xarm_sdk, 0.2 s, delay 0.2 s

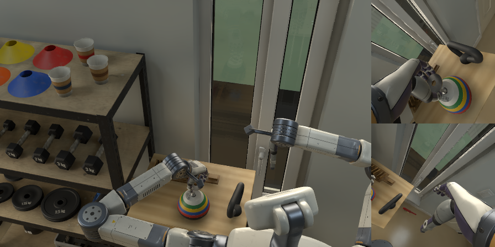R 448 51 391, 0 0 -100, 100 0 0, 96, tips 15 -12 123, 21 106 124, 4 106 125, -13 107 122, -28 104 102. L 455 321 150, 5 4 -100, -88 48 -3, 54, tips 15 -12 125, 21 -80 125, 4 -82 126, -12 -76 122, -27 -90 109. Base. Camera -564 80 1408, 72 20 -67, 24 -97 -3
right.set_servo_cartesian([447.8, 50.6, 390.6, -180.0, -0.1, 90.0])
right.set_gripper_position(850)
right.move_thumb(15.0, -11.9, 123.1)
right.move_index(21.1, 105.6, 124.2)
right.move_middle(4.0, 106.2, 125.3)
right.move_ring(-12.5, 106.7, 121.6)
right.move_little(-28.1, 104.4, 102.2)
left.set_servo_cartesian([455.4, 320.6, 150.5, -178.3, 3.3, -118.3])
left.set_gripper_position(482)
left.move_thumb(15.0, -11.6, 124.5)
left.move_index(21.4, -80.0, 125.4)
left.move_middle(4.1, -82.1, 125.6)
left.move_ring(-12.4, -75.5, 121.6)
left.move_little(-27.5, -90.3, 108.9)
base.move(0.0, 0.0, 0.0)

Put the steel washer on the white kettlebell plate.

right.set_servo_cartesian([448.4, 50.2, 390.5, -180.0, 0.0, 90.0])
left.set_servo_cartesian([435.6, 326.0, 141.9, -178.3, 3.5, -120.9])
left.set_gripper_position(352)
left.move_thumb(14.9, -16.0, 124.4)
left.move_index(21.2, -77.9, 125.3)
left.move_middle(4.2, -80.5, 125.4)
left.move_ring(-12.4, -75.1, 121.6)
left.move_little(-27.4, -90.4, 108.9)
